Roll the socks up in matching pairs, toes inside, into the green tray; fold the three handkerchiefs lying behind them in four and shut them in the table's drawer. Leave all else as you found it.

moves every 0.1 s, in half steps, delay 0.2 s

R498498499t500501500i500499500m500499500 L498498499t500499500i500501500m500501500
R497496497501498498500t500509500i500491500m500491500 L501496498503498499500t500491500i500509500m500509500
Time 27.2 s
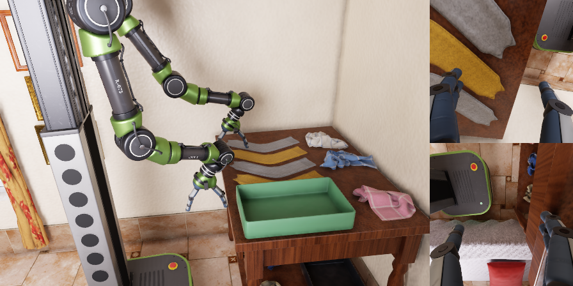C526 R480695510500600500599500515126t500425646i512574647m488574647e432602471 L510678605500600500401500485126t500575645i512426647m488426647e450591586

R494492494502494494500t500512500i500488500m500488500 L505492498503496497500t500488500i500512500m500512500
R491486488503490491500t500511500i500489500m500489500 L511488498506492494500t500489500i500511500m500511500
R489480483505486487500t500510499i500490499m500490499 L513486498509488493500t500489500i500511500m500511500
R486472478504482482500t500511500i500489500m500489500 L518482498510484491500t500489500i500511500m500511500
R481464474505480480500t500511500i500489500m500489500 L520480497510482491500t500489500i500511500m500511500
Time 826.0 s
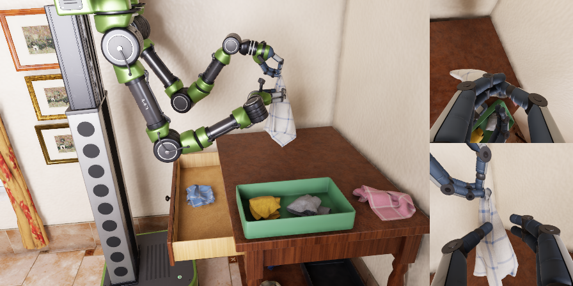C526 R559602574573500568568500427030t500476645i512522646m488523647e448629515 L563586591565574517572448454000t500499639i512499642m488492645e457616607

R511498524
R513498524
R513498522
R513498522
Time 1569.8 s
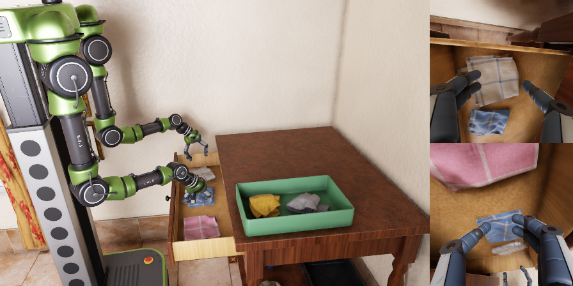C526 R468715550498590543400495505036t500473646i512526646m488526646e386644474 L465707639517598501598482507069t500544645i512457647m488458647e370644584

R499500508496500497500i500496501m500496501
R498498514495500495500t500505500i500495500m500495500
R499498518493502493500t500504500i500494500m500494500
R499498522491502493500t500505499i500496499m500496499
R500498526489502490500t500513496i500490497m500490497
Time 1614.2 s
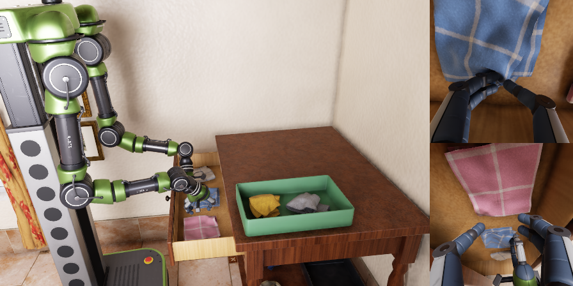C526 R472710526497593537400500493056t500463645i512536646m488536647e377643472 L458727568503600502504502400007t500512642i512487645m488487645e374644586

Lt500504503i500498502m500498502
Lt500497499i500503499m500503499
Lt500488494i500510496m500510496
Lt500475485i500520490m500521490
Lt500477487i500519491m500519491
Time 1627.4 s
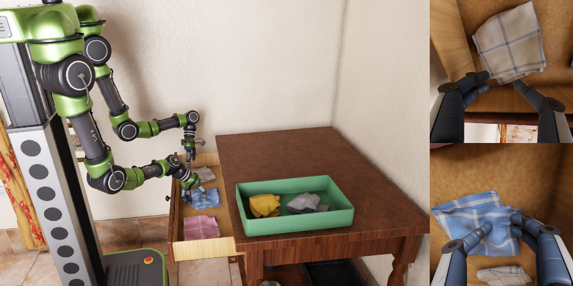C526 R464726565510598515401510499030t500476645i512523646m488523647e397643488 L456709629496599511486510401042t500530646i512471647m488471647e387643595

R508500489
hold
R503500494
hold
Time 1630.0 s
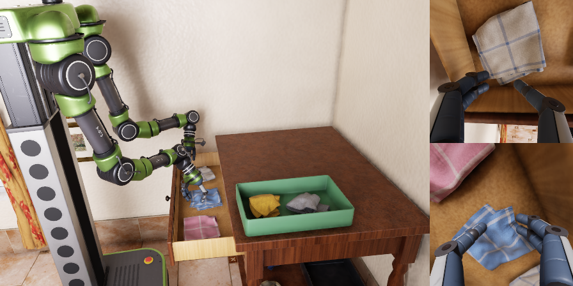C526 R464722561500600500409500543050t500466645i512533647m488533647e403641498 L456709629496599511486510401042t500530646i512471647m488471647e387643595

R497496493491532509500
R497496493493530509500
R497496495493524509500
R497496495495520507500
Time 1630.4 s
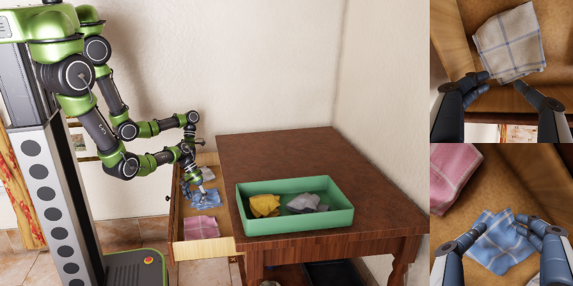C526 R464721560495600496418498558050t500466645i512533647m488533647e407639503 L456709629496599511486510401042t500530646i512471647m488471647e387643595

hold
hold
hold
hold
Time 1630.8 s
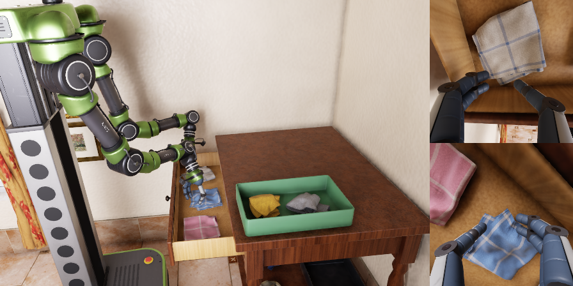C526 R463721559490599493426497567050t500466645i512533647m488533647e410637507 L456709629496599511486510401042t500530646i512471647m488471647e387643595

R501496496502500500500t500504500i500496500m500496500 L499498494t500496500i500504500m500504500
R503494494504500503500t500512500i500488500m500488500 L500498490t500492500i500508500m500507500
R505492491508500503500t500512500i500488500m500488500 L500498486498498500500t500491498i500507499m500506499
R506490489509500505500t500504499i500497499m500496499 L501498482496498499500t500497500i500503500m500503500
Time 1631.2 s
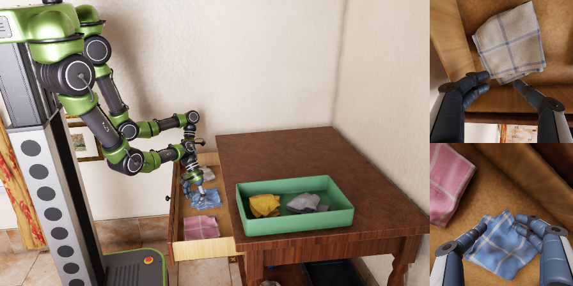C526 R463720559490599493427497568046t500468645i512531647m488531647e410637507 L456709629496599511486510401038t500528646i512473647m488473647e387643595

R506492487511500506500t500514496i500489497m500489497 L501498478494498499500t500496500i500505500m500505500
R508490487513500506500t500504499i500497499m500496499 L502498474494498499500t500497501
R508492487515500506500t500514495i500489497m500489497 L502498472492498501500t500498500i500501500m500501500
R508494489515502506500t500496502i500502501m500502501 L503498468492496501500t500486495i500511497m500511497
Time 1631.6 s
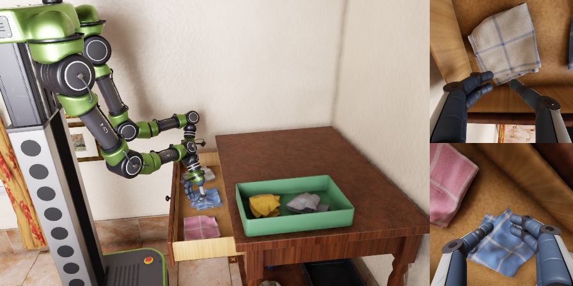C526 R464719558487599498427492568021t500481644i512520645m488519645e409638504 L456709626496600509487508401026t500522645i512479647m488479647e387643595

R506496489515502506500i500502502 L503498466490496500500t500499500i500501500m500501500
R505498491515500506500t500497503i500501502m500501502 L504500462490496498500t500492497i500506498m500506498
R505500493515500508500i500498501m500498501 L504500462490496498500t500506502i500497501m500497501
R503502492513500508500t500501500i500499500m500499500 L504500462490496498500i500497501
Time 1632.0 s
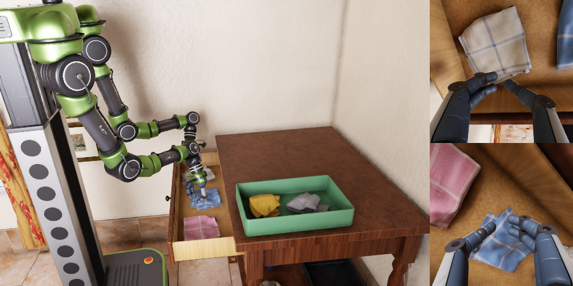C526 R466718556483598506428484567021t500481645i512519646m488518646e409639500 L457709622496600504489504401013t500514644i512485645m488485645e387643594

R503502494513500508500t500507498i500494499m500495499 L504498462490494498500
R503506494513500508500t500501500i500498500m500498500 L504500462490494500500
R503510496515498508500t500507498i500495499m500495499 L504500462490496500500
R503514496515498508500t500498501i500501500m500501500 L503500464490496500500
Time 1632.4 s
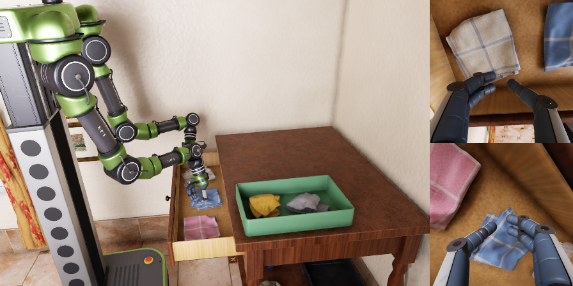C526 R466719556479597513429476566013t500485644i512515646m488515646e409640498 L458709616496600499491498400019t500519645i512482646m488483646e386643593

R503516496513498508500i500501501m500501501 L503500464490496498500
R501516496513500508500 L503500464490494498500
R500514498511500506500 L504500462490494498500
R500510498510500503500 L504500462490496498500
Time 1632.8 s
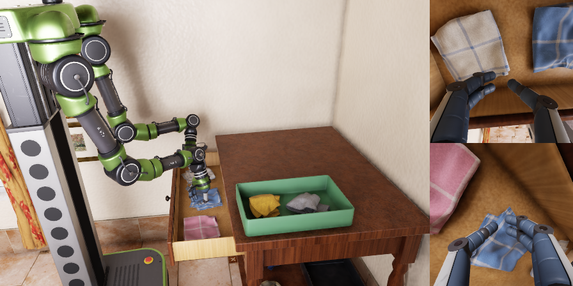C526 R467721555474595520429468563013t500485645i512515646m488515646e409640496 L458710610496600493494493400020t500519645i512482646m488483646e385643593

R498508498 L501502464490496498500
L501502464490496498500t500497500i500503500m500502500
L503502464490496498500t500494498i500505499m500504499
L503502464490496500500t500498500i500503500m500502500
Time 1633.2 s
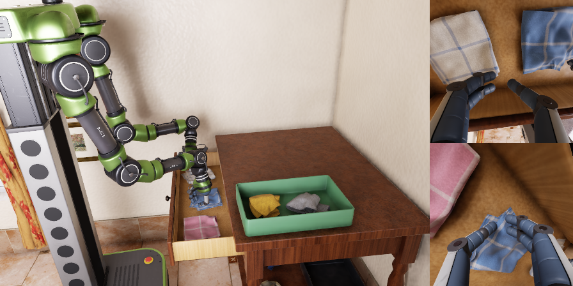C526 R467723555472593524430463561014t500484645i512515647m488515647e409640496 L459710605497599488496488401020t500519645i512482646m488483646e384644592

L504502462490496500500t500493497i500506498m500506498
L504502462490494498500t500485493i500512495m500512495
L504504460488494498500t500499500i500502500m500501500
L502506458488494498500t500496499i500504499m500504499
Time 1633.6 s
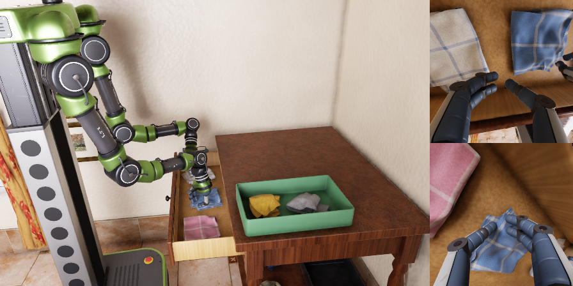C526 R467723555472593525430463561014t500484645i512515647m488515647e409641496 L460710599497598483498483402008t500513643i512488645m488487645e384644591

L505508456488496498500t500510505i500492503m500493503
L505510454488496498500
L505510456488496498500
L503512456488496498500m500497501
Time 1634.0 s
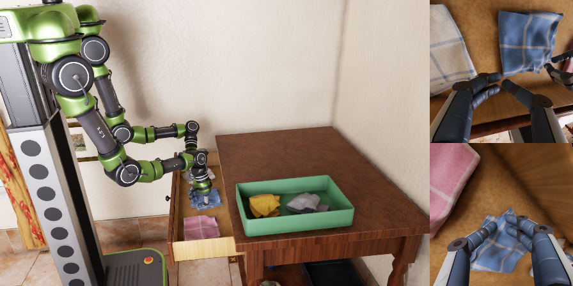C526 R467723555472593525430463561014t500484645i512515647m488515647e409641496 L461712593499597477501477403005t500511643i512489645m488489645e383644590

L502514460490496498500
L501516464490494498500
L501518468488494498500
L502518472488494498500
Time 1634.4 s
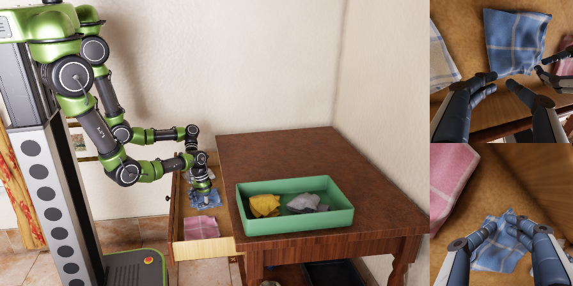C526 R467723555472593525430463561014t500484645i512515647m488515647e409641496 L461714586500596471503471404014t500516645i512485646m488485646e382644590

L501518480488496498500
L500518486490496498500
L499520492
L499520496
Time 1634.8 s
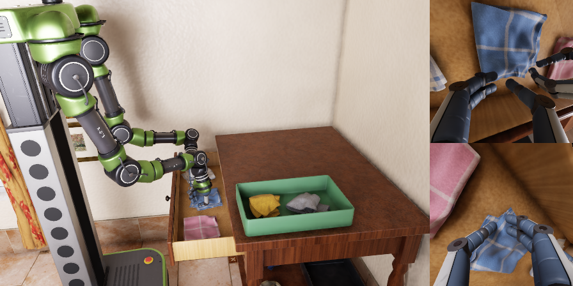C526 R467723555472593525430463561014t500484645i512515647m488515647e409641496 L462717582502594465505465406014t500516645i512485646m488485646e383644590

L500520498
L500520500
L500518500
L498516500
